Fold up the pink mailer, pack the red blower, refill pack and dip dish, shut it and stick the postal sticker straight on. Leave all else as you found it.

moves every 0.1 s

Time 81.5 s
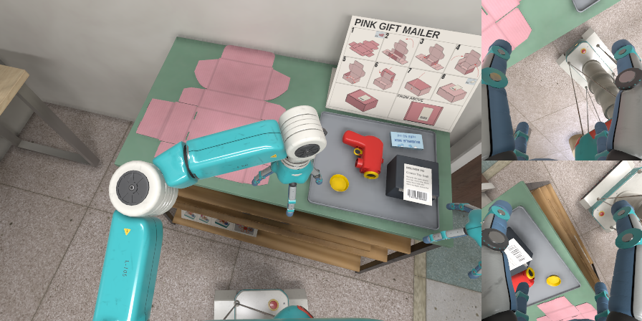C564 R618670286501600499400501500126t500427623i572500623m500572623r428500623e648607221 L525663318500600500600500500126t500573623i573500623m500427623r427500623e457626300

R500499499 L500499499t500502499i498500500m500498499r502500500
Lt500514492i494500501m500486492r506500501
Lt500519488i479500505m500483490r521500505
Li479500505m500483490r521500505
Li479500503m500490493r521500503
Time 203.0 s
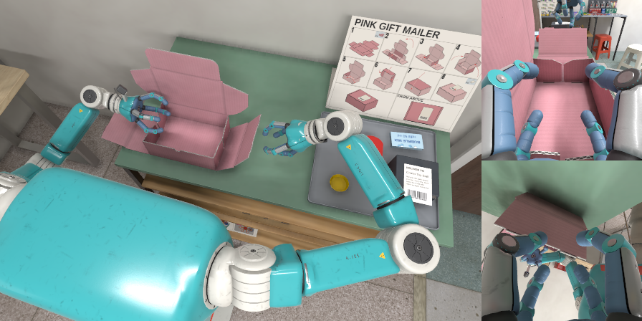C564 R522691359429568520448469420047t500470623i530500623m500530623r470500623e580662280 L437695386596511473488430429071t500542623i542500623m500457623r457500623e342715350

R496551521477521518500 Lr489500499
R484541516487512516500
R478528511496505512500 Lm500493499r491500498
R485513506500502506500
R495503502
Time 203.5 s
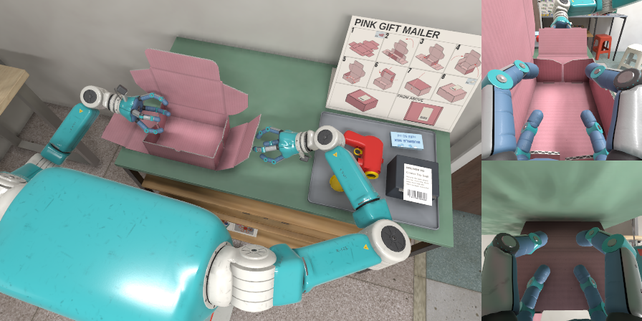C564 R515710366418553522445440442047t500470623i530500623m500530623r470500623e576677285 L437695386596511474489430429071t500542623i542500623m500458623r457500623e342715350

Lr491500499
hold
hold
hold
R487503501501500504500
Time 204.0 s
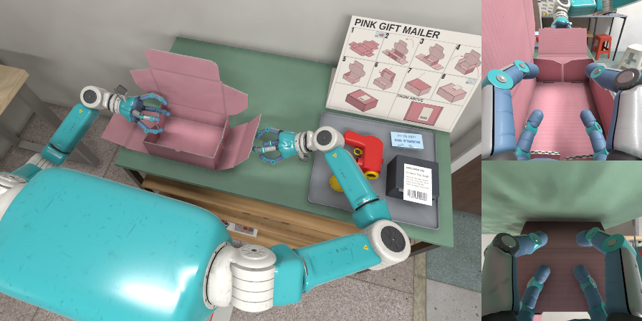C564 R515710366418553523445440441047t500470623i530500623m500530623r470500623e576678285 L437695386596511474489430429071t500542623i542500623m500458623r458500623e342715350

R474506501502500507500 Lm500493499
R471503503501500506500
R475498506501500504500
R480494506501500504500
R484491505502501505500 Lm500492500
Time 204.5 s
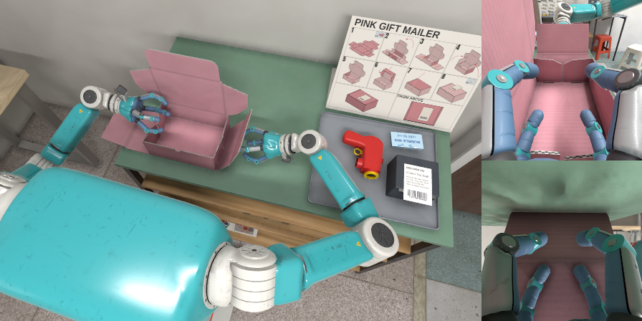C564 R502710367413544524451437440047t500470623i530500623m500530623r470500623e573684288 L437695386596511474489430429070t500542623i542500623m500459623r458500623e342715350

R485487507503504503500r499500500
R484485509504509500500 Lr491500499
R485485511505514494500
R485488511505517490500
R486492510504515487500m500501500
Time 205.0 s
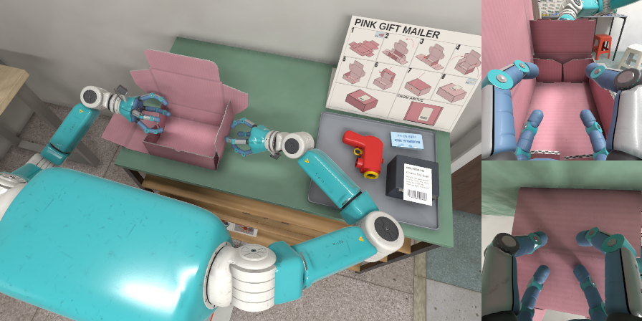C564 R495704372420545541440443444046t500470623i530500623m500529623r470500623e575676290 L437695386596511474489430429071t500542623i542500623m500458623r458500623e342715350

R488495507503511485500
R491497507502510485500e498479519
R494499506501507491500m500504502e497492513
R498500504m500504502 Lm500494500
hold
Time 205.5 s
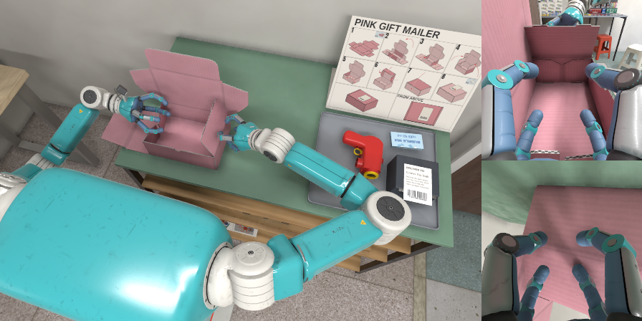C564 R490702375439557555421461453044t500470623i530500623m500527622r470500623e575666297 L437695386596511474489430429071t500542623i542500623m500457623r458500623e342715350

Rm500506502 Lm500494499
R499500503m500507503 Lm500495499r491500498
R500498505499500498500
R499496507499500495500m500508503
R494497508499502489500m500508502 Lr490500499
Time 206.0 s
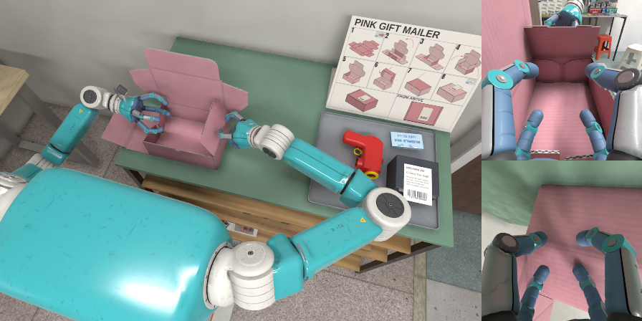C564 R490701377442560555419465454045t500470623i530500623m500528623r470500623e574665299 L437695386596511474489430429071t500542623i542500623m500458623r459500623e342715350

R490499508499504484500m500508502
R490501507499504483500
R493503505499504485500m500510503 Lm500495499
R495504504499503486500m500511503
R495504505498503486500
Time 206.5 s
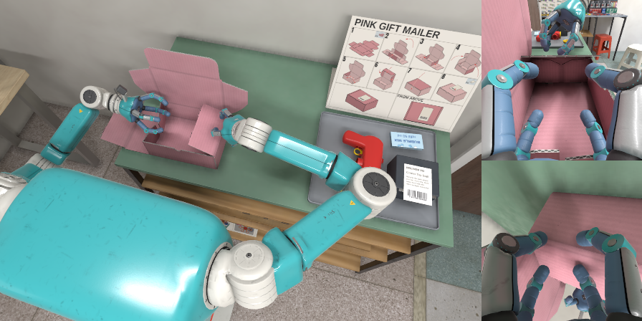C564 R487701379464573558410488458046t500470623i530500623m500529623r470500623e569663310 L437695386596511474489430429070t500542623i542500623m500458623r458500623e342715350

R495506504497502487500m500510503e485493522 Lm500495500
R496508503496501487500m500510503e485491521
R497508502496501486500
R496509502496501486500m500509502 Lr491500500
R496512502495501485500
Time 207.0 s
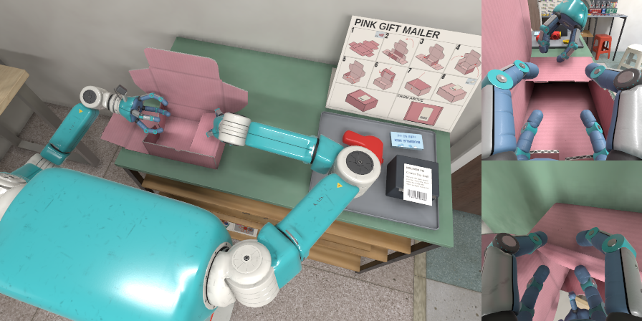C564 R486702380481581555409506460048t500470623i530500623m500531624r470500623e561658321 L437695386596511474489430429071t500542623i542500623m500458623r458500623e342715350

R497515502494501484500m500508501
R497516501494500483500
R498516500494500483500m500503501 Lr493500499
R500517498494501481500m500499500
R502518496494501480500m500497500 Lm500497500r494500499
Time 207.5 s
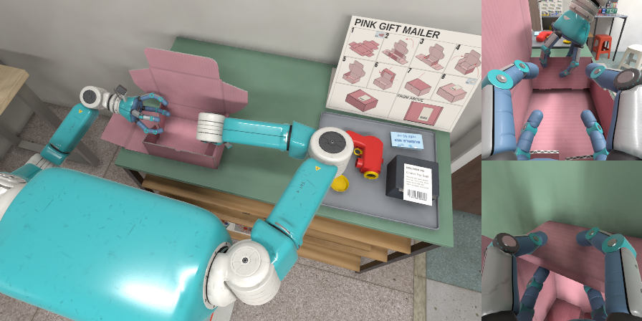C564 R484710379510588547415532458055t500470623i530500623m500538625r470500623e549656332 L437695386596511474489430429071t500542623i542500623m500457623r457500623e342715350

R505516496494500481500m500495500 Lr494500499
R507513497495500484500m500494499 Lr494500499
R508510498496500486500m500494499 Lr494500499
R508508499496500488500m500494499e488496507 Lr495500499
R506504500498500493500m500494499 Lm500497500
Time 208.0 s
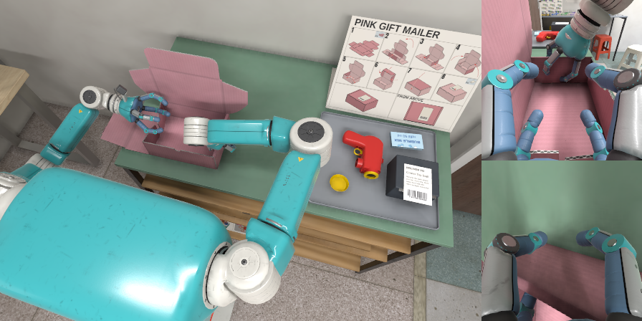C564 R487715378532586540425549455051t500470623i530500623m500534624r470500623e539655338 L437695386596511474489430429071t500542623i542500623m500458623r458500623e342715350

R504503500
R505503500499500498500m500493499
Rm500492499
hold
Rm500491499
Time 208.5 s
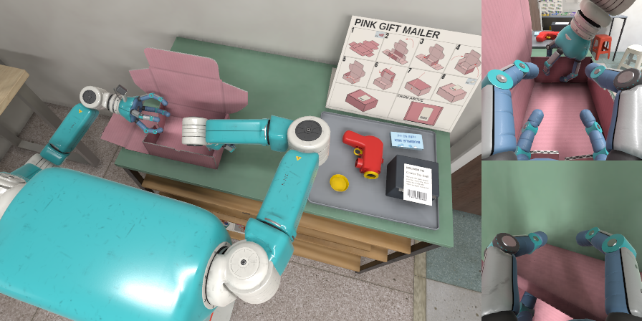C564 R487715378533586540426549455051t500470623i530500623m500534623r470500623e538654338 L437695386596511474489430430070t500542623i542500623m500458623r459500623e342715350

R505503500
R505508500m500490499
R506514500m500490499
R507517500m500490498
R507516499m500489498
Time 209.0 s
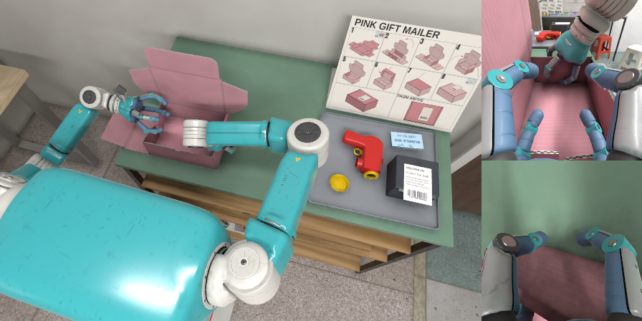C564 R487718378532586540425549455049t500470623i530500623m500532623r470500623e538656338 L437695386596511474489430429070t500542623i542500623m500458623r459500623e342715350

R507516499 Lm500497499r492500500
hold
Rm500490499
hold
hold
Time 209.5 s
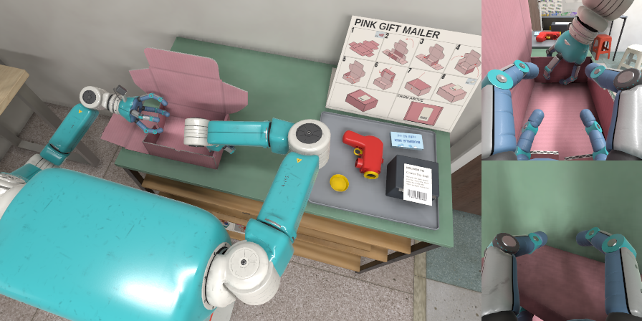C564 R487719378530587539425546453046t500470623i530500623m500530623r470500623e538657338 L437695386596511474489430429069t500542623i542500623m500459623r458500624e342715349

R508516500 Lm500495500
R508518500m500492498 Lr492500499
hold
hold
R509511500t500505500i495500500m500496499r504500500
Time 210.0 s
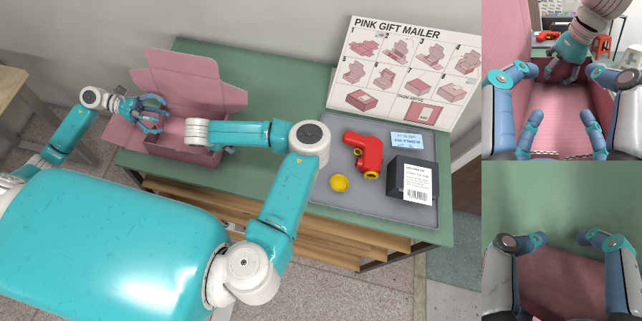C564 R487719378529588538425546453046t500470623i530500623m500529623r470500623e539657338 L437695386596511474489430429070t500542623i542500623m500459623r459500624e342715350

R508505500503502496500i494500500m500499500r505500500 Lm500495500r492500498
R505500501504501501500t500505500m500499500
R501496502505500507500t500505500i494500500m500499500r505500500
R497493504506499511500t500505500i494500500m500499500r501500500
R494491504505499512500t500505500i494500500r499500500
